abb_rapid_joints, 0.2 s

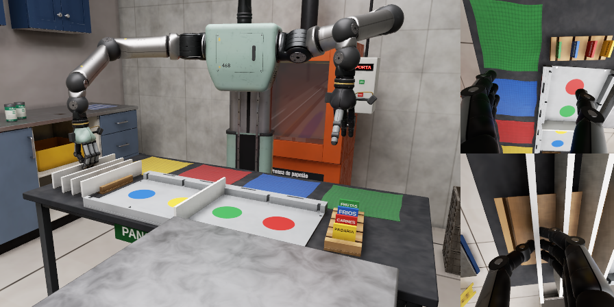R joints 90 73 -118 84 -61 6 23, 456 -534 65, 0 6 -100, 19 98 6, 1, tips 0 -10 144, 23 9 146, 0 9 146, -23 9 146. L joints 127 66 -132 110 -77 11 -62, 466 408 239, 1 -1 -100, 98 -20 1, 126, tips 0 76 145, 23 -74 147, 0 -74 147, -23 -74 147. Torso joints 814. Base. Camera 1622 367 460, -94 -25 -25, -26 96 1
T_ROB_R: MoveAbsJ [89.6,72.6,-117.5,83.9,-61.4,6.1,22.9], vmax, fine, tool0;
T_ROB_R: g_MoveTo 1.5;
T_ROB_R: Set_thumb [0.0,-10.3,144.2];
T_ROB_R: Set_index [23.0,9.1,146.1];
T_ROB_R: Set_middle [0.0,8.8,146.3];
T_ROB_R: Set_ring [-23.0,8.7,146.4];
T_ROB_L: MoveAbsJ [126.8,65.7,-132.2,109.9,-77.0,10.7,-61.7], vmax, fine, tool0;
T_ROB_L: g_MoveTo 126.1;
T_ROB_L: Set_thumb [0.0,75.7,144.9];
T_ROB_L: Set_index [23.0,-74.1,146.5];
T_ROB_L: Set_middle [0.0,-74.1,146.5];
T_ROB_L: Set_ring [-23.0,-74.1,146.5];
Set_torso [814.0];
Set_base [0.0,0.0,0.0];

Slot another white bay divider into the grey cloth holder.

T_ROB_R: MoveAbsJ [91.6,73.5,-116.6,84.9,-64.2,5.9,22.9], vmax, fine, tool0;
T_ROB_R: g_MoveTo 0.0;
T_ROB_R: Set_thumb [0.0,20.6,125.2];
T_ROB_R: Set_index [23.0,-7.7,138.1];
T_ROB_R: Set_middle [0.0,-10.1,137.3];
T_ROB_R: Set_ring [-23.0,-9.2,138.2];
